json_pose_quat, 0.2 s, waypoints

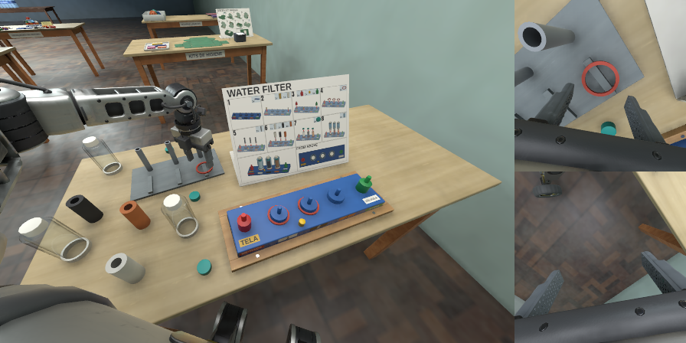R 330 -431 228, 1 0 -100, 100 9 1, 110. L 496 318 62, 0 0 -100, -18 -98 0, 72. Base. Head 15 46. Camera 118 21 464, 67 18 -72, 26 -97 0
{"right": {"position": [0.330, -0.431, 0.228], "rotation": [0.001, 0.676, 0.737, 0.003], "gripper": 0.110}, "left": {"position": [0.496, 0.318, 0.062], "rotation": [0.002, 0.996, -0.093, -0.002], "gripper": 0.072}, "base": [0.000, 0.000, 0.000], "head": [0.259, 0.800]}

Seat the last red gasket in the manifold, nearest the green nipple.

{"left": {"position": [0.507, 0.319, 0.055], "rotation": [-0.003, 0.996, -0.086, 0.001]}, "head": [0.258, 0.799]}
